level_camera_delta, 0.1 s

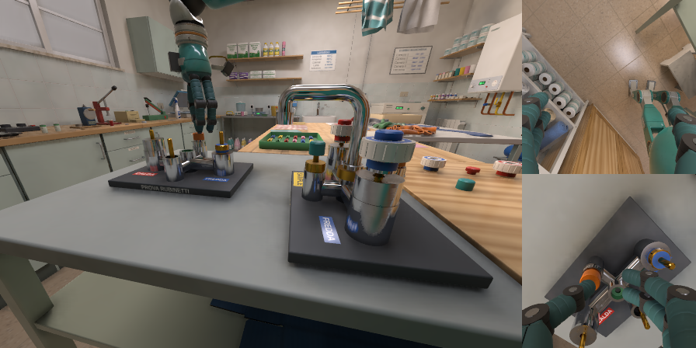R -133 36 421, 1 100 -2, 55 -3 -83, 29, tips 0 -24 145, 12 22 147, -12 22 147. L -421 -107 -172, 0 100 0, 79 0 62, 126, tips 0 75 145, 12 -74 147, -12 -74 147. Base. Head -38 20. Camera 1010, 0 34 94, 100 0 0

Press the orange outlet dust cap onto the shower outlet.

R499500500500500500501t500499500i500500500m500501500 L500500500 E501500
